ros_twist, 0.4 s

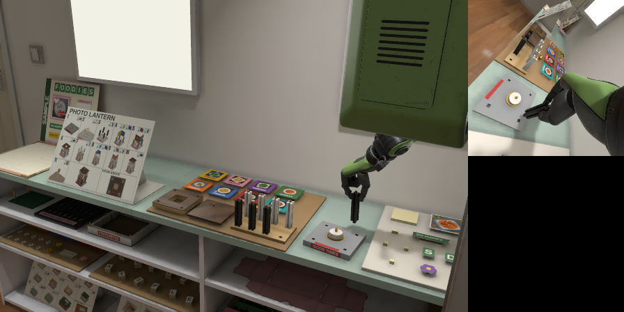R 260 -476 146, -8 -20 -98, 99 -9 -6, 5, tips 15 33 125, 16 62 126, 6 44 67, -10 41 60. Base. Camera -99 641 685, 54 -76 -35, -81 -58 1

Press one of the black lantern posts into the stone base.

twist: {linear: {x: -0.030, y: -0.009, z: -0.077}, angular: {x: 0.00, y: -0.10, z: 0.24}}
gripper: {position: 0.000}
thumb: {thumb_x: 0.000, thumb_y: 0.000, thumb_z: 0.000}
index: {index_x: 0.000, index_y: 0.000, index_z: 0.000}
middle: {middle_x: 0.000, middle_y: 0.000, middle_z: 0.000}
ring: {ring_x: 0.000, ring_y: 0.000, ring_z: 0.000}
cmd_vel: {linear: {x: 0.000, y: 0.000}, angular: {z: 0.000}}
